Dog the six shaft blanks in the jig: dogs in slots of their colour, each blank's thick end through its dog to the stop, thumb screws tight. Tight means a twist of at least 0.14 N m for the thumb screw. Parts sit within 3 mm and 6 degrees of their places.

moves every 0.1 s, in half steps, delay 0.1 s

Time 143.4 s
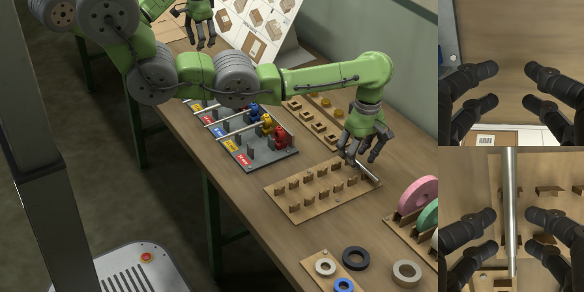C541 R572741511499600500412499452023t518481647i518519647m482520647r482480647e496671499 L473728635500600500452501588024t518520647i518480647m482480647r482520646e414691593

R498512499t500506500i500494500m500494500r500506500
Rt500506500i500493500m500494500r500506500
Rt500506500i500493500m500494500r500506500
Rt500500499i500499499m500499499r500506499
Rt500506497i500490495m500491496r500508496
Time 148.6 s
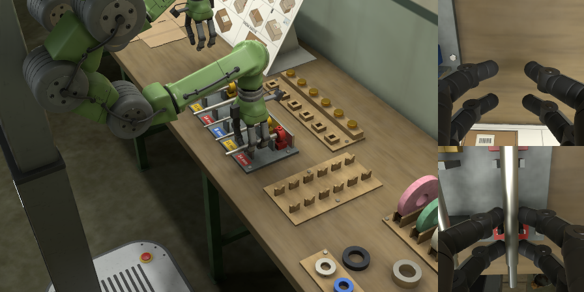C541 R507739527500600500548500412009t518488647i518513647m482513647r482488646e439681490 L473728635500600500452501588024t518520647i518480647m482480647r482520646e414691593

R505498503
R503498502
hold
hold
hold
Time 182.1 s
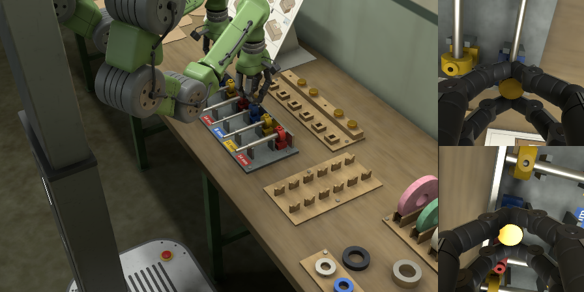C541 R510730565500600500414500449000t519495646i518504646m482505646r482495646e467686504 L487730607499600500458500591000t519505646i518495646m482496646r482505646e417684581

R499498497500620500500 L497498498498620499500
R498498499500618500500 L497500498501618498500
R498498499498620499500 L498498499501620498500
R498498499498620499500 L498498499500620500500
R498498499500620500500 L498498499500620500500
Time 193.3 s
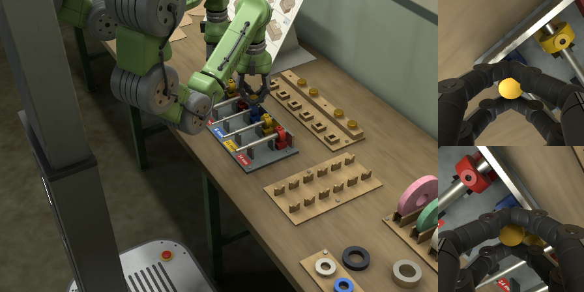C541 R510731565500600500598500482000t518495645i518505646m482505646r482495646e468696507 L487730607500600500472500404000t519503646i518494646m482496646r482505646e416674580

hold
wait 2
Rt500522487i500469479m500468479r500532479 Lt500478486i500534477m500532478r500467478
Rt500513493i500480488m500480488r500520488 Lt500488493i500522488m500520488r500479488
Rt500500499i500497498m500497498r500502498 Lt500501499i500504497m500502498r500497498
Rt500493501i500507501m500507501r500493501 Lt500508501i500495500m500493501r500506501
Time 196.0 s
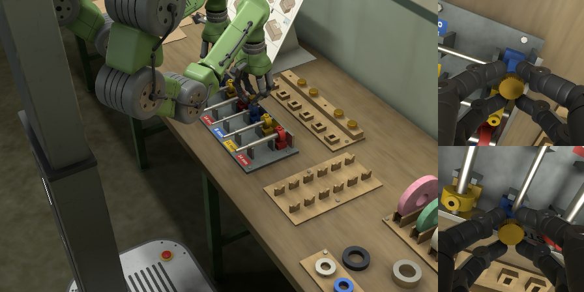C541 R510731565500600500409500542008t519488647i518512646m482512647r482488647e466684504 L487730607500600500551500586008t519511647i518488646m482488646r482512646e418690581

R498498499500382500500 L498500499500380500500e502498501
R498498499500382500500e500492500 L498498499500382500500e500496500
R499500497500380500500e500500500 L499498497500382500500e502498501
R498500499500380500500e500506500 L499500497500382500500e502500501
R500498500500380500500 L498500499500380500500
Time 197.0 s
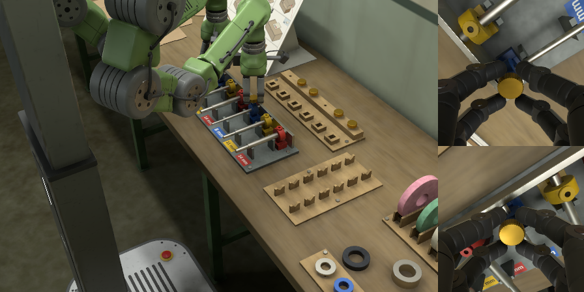C541 R510731565500600500517500401008t519488647i518512646m482512647r482488647e466679503 L487730607500600500400500492008t519511647i518488646m482488646r482512646e420695582

R498498499500380500500 L498498499500382500500
R498498499500382500500e498490499 L498498499500380500500
R498498499500382500500 L498500499500380500500
R498498499502380501500 L498500499500380500500
R498498499502398501500 L498498499500398500500
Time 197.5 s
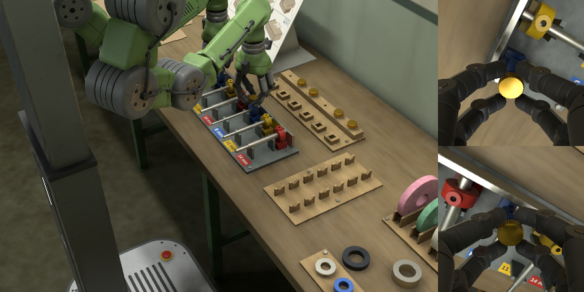C541 R510730565500600499595500469008t519488647i518512646m482512647r482488647e466674503 L487730607500600500460500408008t519511647i518488646m482488646r482512646e420696582

R498500499500444500500 L498498499500444500500
R498500499500482500500
L498500499500498500500
hold
hold
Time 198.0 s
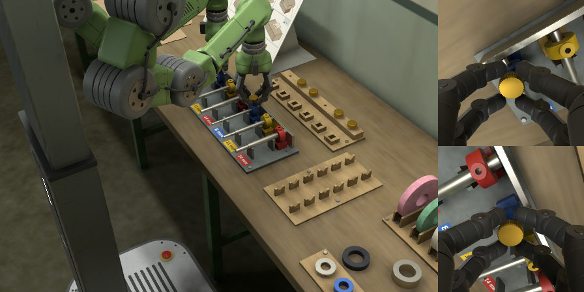C541 R510731565500600500600500505008t519488647i518512646m482512647r482488647e466673503 L487730607500600500496500400008t519511647i518488646m482488646r482512646e420696582

R498498496t500504500i500496500m500496500r500505500 L499498497t500495500i500504500m500504500r500496500
Rt500505500m500495500 Lm500505500r500495500
Rt500505500i500496500m500495500r500505500 Lt500495500i500505500
Rt500505500i500495500m500495500r500505500 Lt500496500i500505500m500505500r500495500
Rt500504498i500494497m500494497r500507497 Lt500499500i500501500m500501500r500499500
R499498497500508500500t500515493i500479490m500479489r500521489 L498498499500508500500t499489495i500515493m500515493r500485493
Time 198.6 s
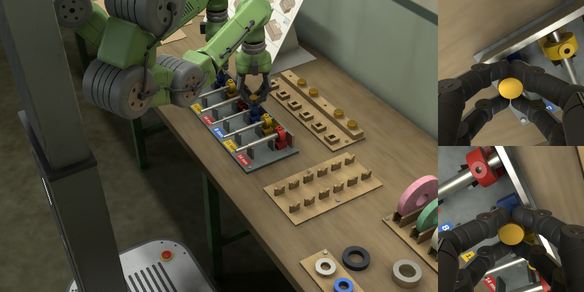C541 R510730565500600500600500505000t519493647i518508647m482508647r482493647e465673502 L487730607500600500495500400000t519506647i518492647m482492647r482508647e420695582

R499498497500548500500t500523486i500468479m500467478r500533478 L498498499500548500500t499480489i500528484m500528484r500472484
R498498499500592500500t500525485i500466477m500465476r500535476e501526503 L498498499500592500500t500474484i500536476m500535476r500465476
R498498499498614499500 L499498497500614500500
R498498499498618499500i500467478 L499498497500618500500
R498498499501620498500 L498498499499620497500
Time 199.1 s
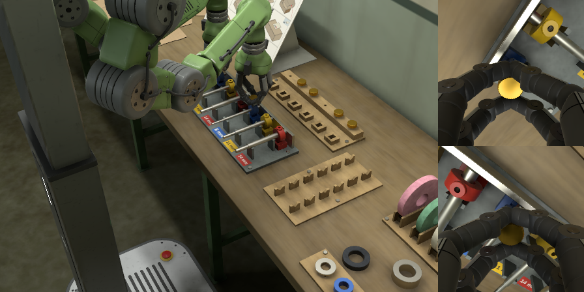C541 R510731565499600499582500443000t519496646i518506645m482505646r482496646e466678503 L487730607499600500435499424000t519503646i518494646m482496646r482505646e419692582

R498498499501620498500 L498498499499620497500
R499498497500620500500 L499498497500620500500
R498498499500620500500 L499498497500620500500
R498498499498620499500 L499498497500620500500
R498498499498620499500 L498498499500620500500
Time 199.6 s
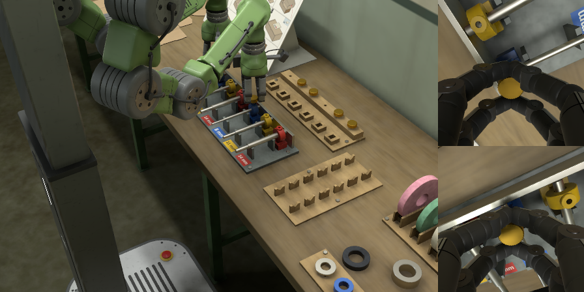C541 R510731565500600500487500401000t519496646i518505645m482505646r482496646e466683504 L487730607500600500403500523000t519503646i518494646m482496645r482505646e418688581

R499498497500618500500 L498498499500618500500
R499498497500618500500 L498498499500620500500
R498498499500620500500 L498498499500620500500
R498498499498620499500 L499498497500620500500
R499498497498620499500 L499498497498620499500
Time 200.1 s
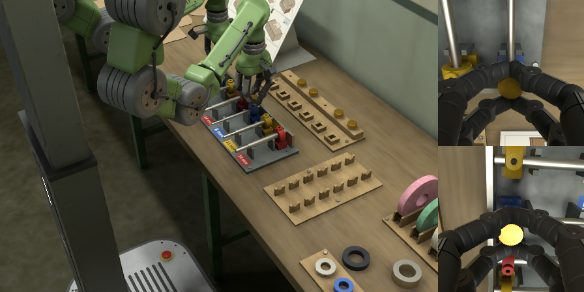C541 R510731565499600500406499465000t519496646i518505645m482505646r482496646e467688505 L487730607499600500475500597000t519503646i518494646m482496645r482505646e417683581

R499498497500620500500 L497498498498620499500
R498500499500620500500 L498498499501618498500
R498500499500620500500 L499498497501620498500
R499498497500620500500 L498498499500620500500e497474498
R499498497500618500500 L498498499500620500500
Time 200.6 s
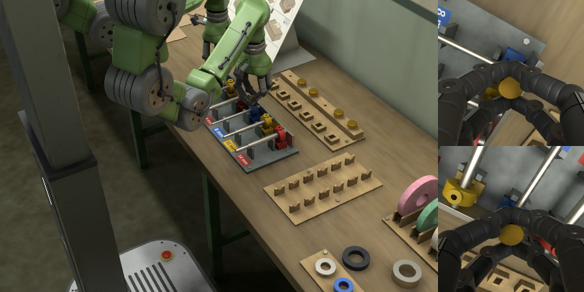C541 R510731565500600500426500567000t519496646i518506645m482505646r482496646e468693506 L487731607500600500574500567000t519503646i518494646m482496645r482505646e416678580

R498498499498618499500 L498498499500620500500e498494499
R498498499498620499500 L499498497500620500500
R498498499500620500500 L498498499498620499500e500504500
R498498499500618500500 L498498499498618499500
R497498498500618500500 L498498499501618498500
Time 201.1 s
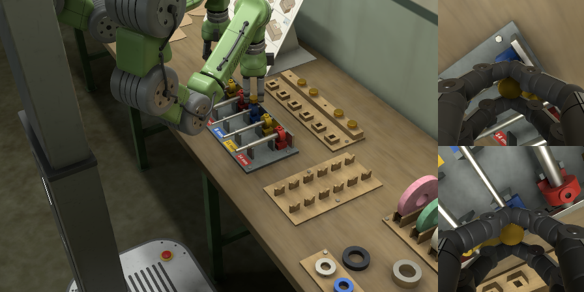C541 R510731565500600499524501597000t519496646i518506645m482505646r482496646e468696507 L487731607499600499594500465000t519503646i518494646m482496645r482505646e416677580

R498498496501620498500 L498498496501620498500
R499498497501620498500 L498498496500620500500
R498498499500620500500e497476493 L498500499500620500500e503520502
R498500499500620500500 L498500499498620499500
R498500499501612498500 L498498499498612499500t499477485
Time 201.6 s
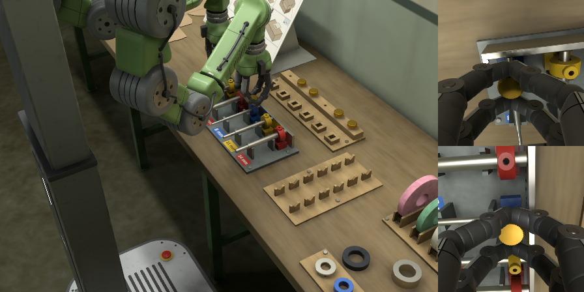C541 R510731565499600499597501524000t519496646i518505645m482506646r482496646e468693506 L487731607500600500513500401000t519503646i518494646m482496645r482505646e416677580

R498500499501572498500 L499498497500572500500e500480500
R498498499500528500500t499518490i500474485m500472484r500526484 L499498497500528500500t499479487i500532480m500529481r500469480
Rt499519489i500473484m500471483r500527483
Rt499522487i500470481m500468480r500530480 Lt499477486i500535477m500532478r500466477
Rt499522486i500469480m500467478r500531479 Li500534477r500467477
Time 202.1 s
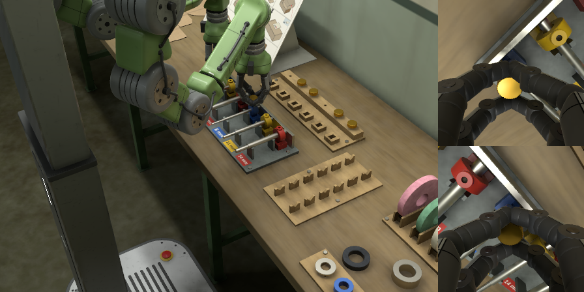C541 R510731565500600499598500481000t519496646i518505645m482506646r482496646e468695506 L487731607500600499471499404000t519503646i518493646m482496645r482505646e416674580

Rt499513491i500479487m500478486r500521486 L500498500t499487491i500524485m500521486r500477485
Rt500495498i500501497m500499496r500499497 Lt500506498i500502496m500499497r500499496
Rt500483501i500516501m500516500r500482501 Lt500516500i500485500m500483501r500516500
Rt500483501i500519502m500517501r500481501 Lt500518501i500483501m500481502r500517501
Rt499485502i500516503r500481502 L498498499t500515502i500482502m500483502
Rt499494501r500490501 Lt500507501i500492501m500491501
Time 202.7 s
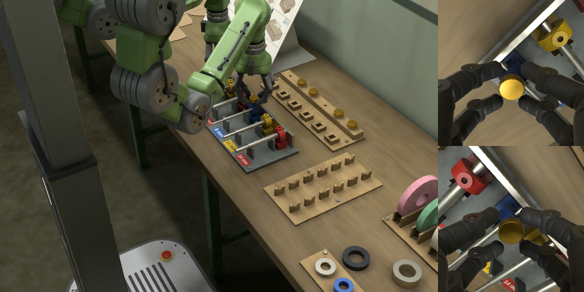C541 R510731565500600500598500481027t519478646i518521646m482520646r482479646e468695506 L488730607500600499471499404026t519521646i518479646m482480646r482520646e416674580

Rr500497500
R499500497500496500500 L498500499500496500500m500499500
R499500497500480500500r500501500 L498500499500480500500
R498500499500458500500 L499498497500458500500e502520501
R498498499500434500500 L499498497502434501500
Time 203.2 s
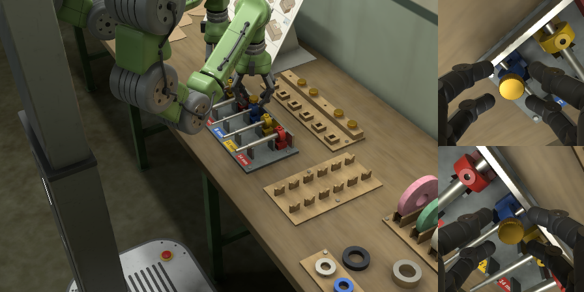C541 R510731565500600500600500496031t518476647i518523647m482523646r482476646e468694506 L488731607500600499485499401031t519523646i518476647m482476646r482523646e416676580

R498498499500416500500 L498498499502418501500
R498498499502410501500 L498500499500410500500e502508501
R499500497500410500500 L497500498500410500500
R505500492500424500500 L493498493500424500500
R511500486500444500500 L485500486500444500500
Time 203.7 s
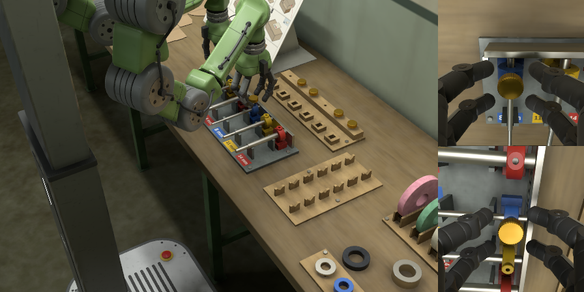C541 R511731564500600500575500566031t518476647i518523647m482523646r482476646e467691505 L487731607500600499557500418031t519523646i518476647m482476646r482523646e416679580

R515498483500470500500 L482498484502468501500
R514498485500490500500 L483498485
hold
R502500497 L496500495
hold
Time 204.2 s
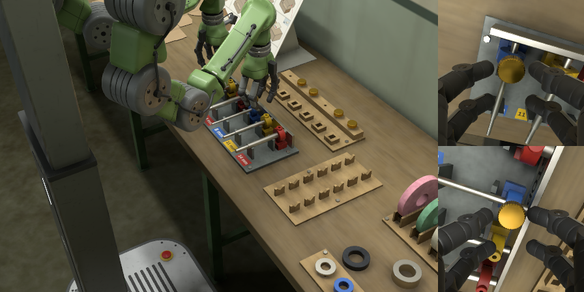C541 R514731562500600500566500575031t518476647i518523647m482523646r482476646e468691504 L484731604499600500568501427031t519523646i518476647m482476646r482523646e413680579

hold
hold
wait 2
Rt500506499i500495500m500496500r500504500 Lt500496500i500504500m500504500r500496500
R498498499m500491500r500510500 L498498499t500490500i500510500m500510500r500491500
Rt500506500i500495500m500491500r500510500 Lt500496499i500507499m500506499r500494499
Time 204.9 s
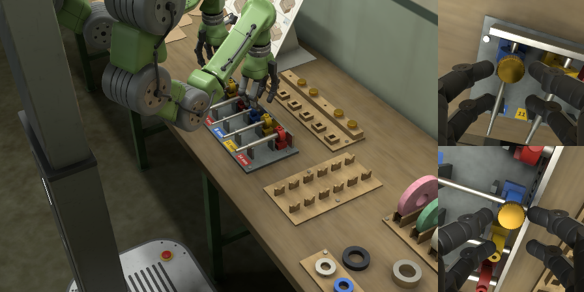C541 R514731562500600500566500575027t518479647i518521647m482521646r482478647e468691504 L484731604499600500568500427028t519521646i518478647m482478646r482521646e413680579

R498498499t500502500i500499500m500496500r500505500 Lt500488495i500519493m500518493r500482493
Rt500502499i500495498m500498499r500503499 Lt500479490i500531484m500527486r500473486
Rt500512495i500481492m500485493r500515493 Lt500475488i500535481m500529484r500471484
Rt500522490i500468484m500472485r500528485 L498498499t500474488i500536481m500522488
Rt500526487i500464480m500470482r500530481 Lr500479489
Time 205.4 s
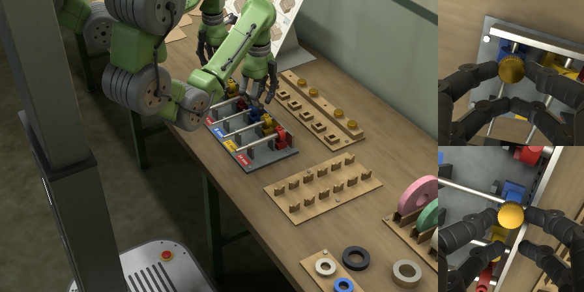C541 R514731562500600500566501575021t518482646i518518646m482508643r482493643e468691504 L484731604499600500568501427019t519517646i518482646m482495641r482505641e413680579

Ri500465481m500477486r500523486
Rt501526487i500464481m500477486r500523486
hold
hold
R498498499500508500500 L497498501501508498500
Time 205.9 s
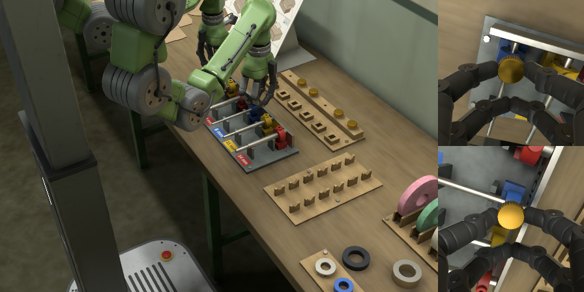C541 R514731562500600500566501575019t519483646i518518646m482505642r482495642e468691504 L484731604499600500568500427019t519517646i518482646m482495642r482505642e413680579

R496498495500526500500 L496498502501528498500
R493496493500544500500 L493498503500544500500
R492496495500552500500 L494496506500552500500
R492498495501552498500 L493498507500552500500
R492496495501550498500 L496498507500550500500
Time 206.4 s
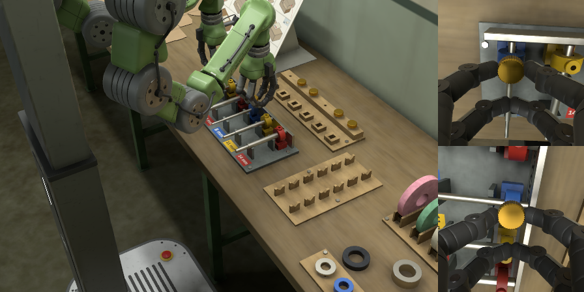C541 R513731561500600499586501551019t518483646i518518646m482505642r482495642e467693504 L483731605499600500542500409019t520517646i518482646m482495642r482505642e412678579

R493496496500542500500 L497498505500542500500
R497498498500524500500 L498498503501524498500
hold
hold
R497498498502510501500 L499498502500510500500
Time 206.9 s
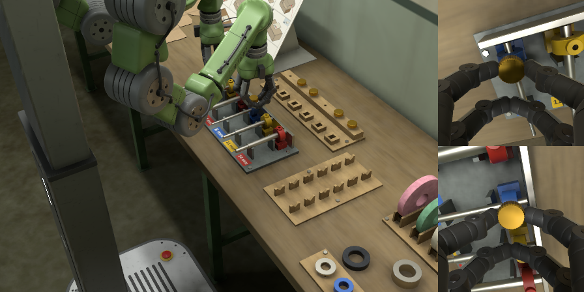C541 R512731561500600499595500530019t518483646i518518646m482505642r482495642e467694503 L483731606500600500519500402019t520517646i518482646m482495642r482505642e412677579

R497496498500520500500 L498498503500518500500e502506501
R497496498500516500500 L499498502500514500500
hold
L498498499t498474488i501535481
Li502535481
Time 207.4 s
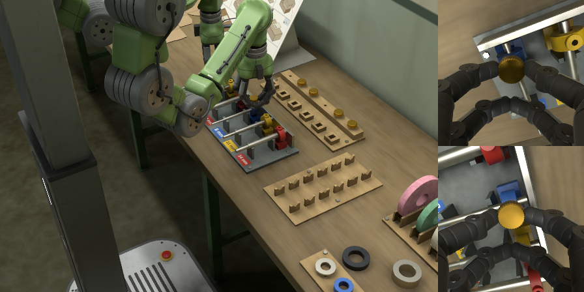C541 R511731561500600499598500522019t517483646i518518646m482505642r482495642e467694503 L483731607499600500511500401019t520517646i518483646m482495642r482505642e412678579

L498498499500502500500i502535481
Lt498474487i502535481r500479487
Li502535481
Li502535481
R498494499 Li502535481
Li502535481
Li502535481
Li502535481
L497498501501508498500i502535481
L497498501501516498500i502535481
L497498501500518500500i503535481
L497498501i503535481
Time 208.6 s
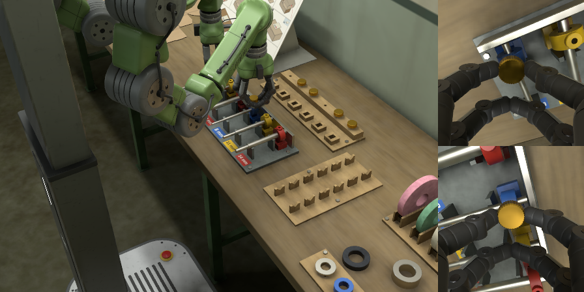C541 R511731561500600499598500522019t517483646i518518646m482505642r482495642e467694503 L483731607500600500505500400019t520517646i518483646m482495642r482505641e412678579

Li503535481
Li503535481
Li503535481
Rt501513495i500480492m500488494r500512494 Lt499486495i502519493m500511495r500489495
Rt500501500i500499500m500499500r500501500 Lt500499500i500501500m500501500r500499500
Rt500499500i500501500m500501500r500499500 Lt500501500i500499500m500499500r500501500
Rt500499500i500501500m500501500r500499500 Lt500501500i500499500m500499500r500501500
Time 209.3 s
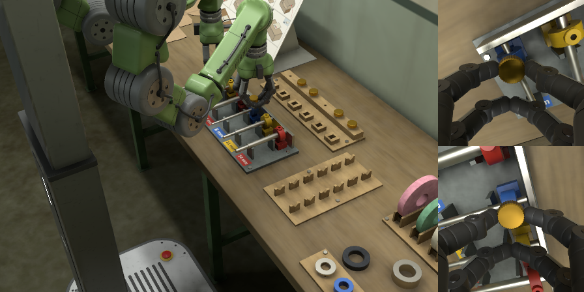C541 R511730561500600500598500522022t517482647i518519647m482506642r482494643e467694503 L483730607500600500502500400022t520519647i518481647m482493643r482506642e412677579

Rt500499499i500501499m500501499r500499499 Lt500502499i500499499m500499499r500502499
Rt500498499i500502499m500502499r500498499 Li500498500m500498500r500502500
Rt501494500i500505500m500511502r500489502 Lt499506500i500494500m500489502r500511502
Rm500513503r500486503 Lt499505500m500487503r500513503
Rt501497501i500502500m500513504r500487504 Lt499502500i500497500m500488503r500513503
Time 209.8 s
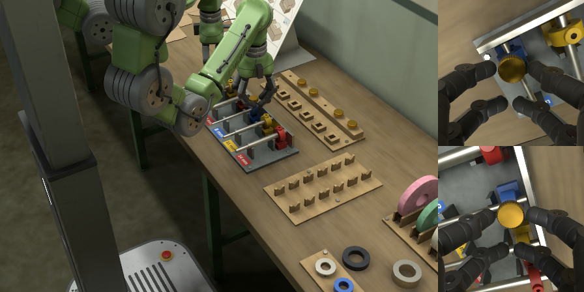C541 R511730561500600500598500521032t518476646i518524647m482515644r482485644e467694503 L483731607499600500502500400033t519525646i518476647m482485644r482515644e412677579

Rm500508503r500492503 Lt499500500m500492502r500509502
Rm500505502r500495502 Lr500505502
Lm500497501r500503501
R498496499 L498494499
R498486499m500501500r500499500 L498486499
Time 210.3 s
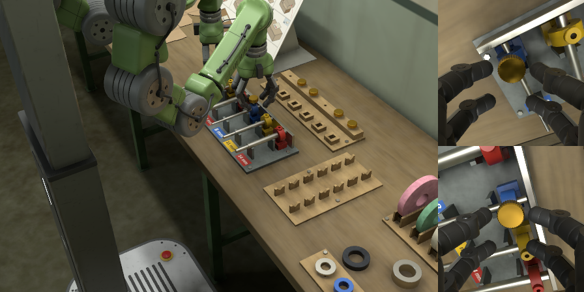C541 R511730561500600500598500521033t519475647i518524646m482523647r482476647e467694503 L483730607499600500502500400034t518525646i518475646m482476646r482524646e412677579

R498474499 L498472499
R498462499 L498462499
R504466498500492500500 L507464497500486500500e511496505
R515480498500476500500 L519482495500460500500
R532494498500456500500 L536494494500428500500
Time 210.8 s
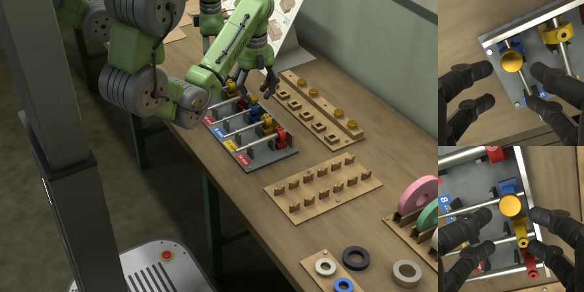C541 R512723560500600500596500528033t519475647i518524646m482524647r482476647e468688504 L485723607500600500515500401034t518525646i518475646m482476646r482524646e414676580

R545500500500440500500 L549500493500400500500
R550500498500430500500 L557500491500384500500
R552500499500426500500 L560500490500380500500
R550498498500426500500 L558498489500378500500
R549498497500426500500 L556496490500378500500
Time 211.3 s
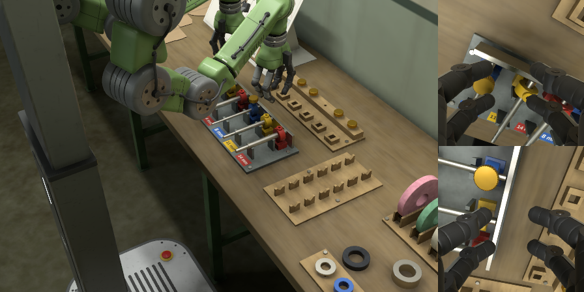C541 R526723561499600499562501579033t519475647i518524646m482524647r482476647e474684509 L500724605499600499592500460034t518525646i518475646m482476646r482524646e429681584

R550498498501426498500 L557496491501378498500
R550498498501426498500 L558498489501378498500e556506509
R550498498500426500500 L557500491500378500500e556500509
R550498498500426500500 L557498491500378500500
R552498499501428498500 L557498491501378498500
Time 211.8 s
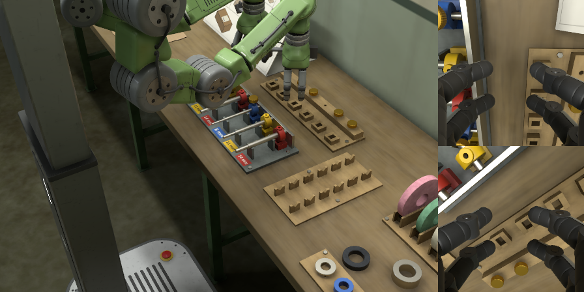C541 R540723560499600499499501600033t519475647i518524646m482524647r482476647e483679513 L515724603499600500577501564034t518525646i518475646m482476646r482524646e444683586

R550498498501428498500 L557498491501378498500
R550498498500426500500 L557498491500378500500
R550498498500426500500 L557498491500378500500
R550498498501426498500e533448511 L557498491501378498500
R550498498501426498500 L557498491501378498500
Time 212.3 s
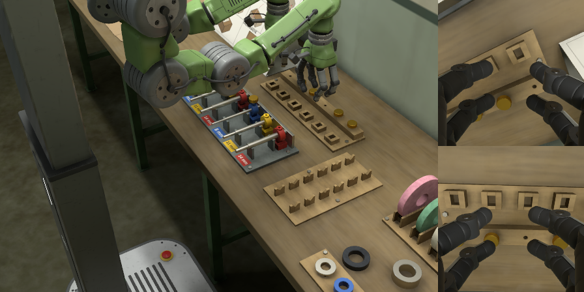C541 R554723560499600499436500577033t519475647i518524646m482524647r482476647e492672516 L531724601499600500476500597034t518525646i518475646m482476646r482524646e459683587

R548506499501426498500 L557506491501378498500
R549522500501426498500 L555522492501378498500
R546538498500434500500 L549538493501390498500
R536546499500448500500 L539548494499410497500
R522542499501466498500 L526542495499440497500
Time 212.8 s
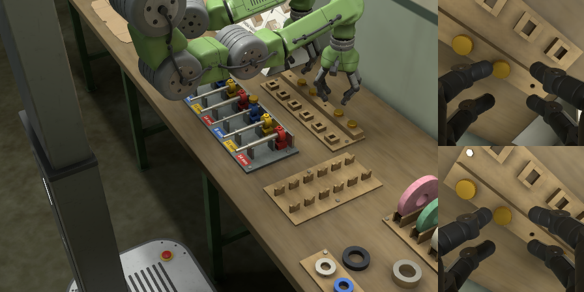C541 R566731560499600499404499527033t519475647i518524646m482524647r482476647e501667519 L546731599499600500405499532034t518525646i518475646m482476646r482524646e470679587

R507526500501484498500 L508528498499472497500
R497510498 L497512501
R494502499
L496498500
L497498501500500500500
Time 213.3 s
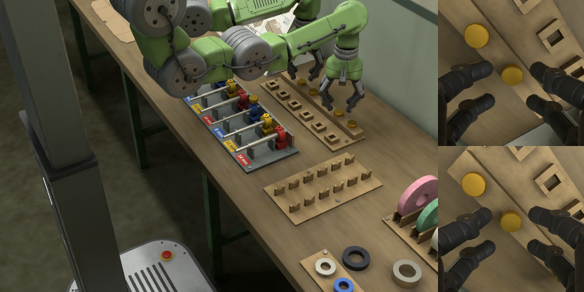C541 R568734560499600500402499520033t519475647i518524646m482524647r482476647e502668519 L547735598500600500402500520034t518525646i518475646m482476646r482524646e471679587

hold
hold
hold
hold
R496498500 L494498499
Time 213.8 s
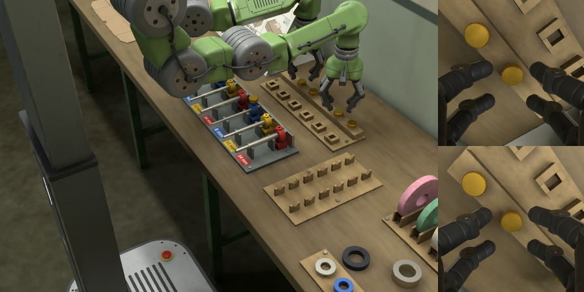C541 R568735560499600500402499520033t519475647i518524646m482524647r482476647e502668519 L547735599500600500402500520034t518525646i518475646m482476646r482524646e471678587

hold
hold
R497498501
hold
R497500501t500503500i500498500m500497500r500503500e502510501 L497500501t500498500i500503500m500502500r500498500e506510501
R497512501t500506500i500495500m500495500r500506500 L497510501t500496500i500505500m500504500r500496500
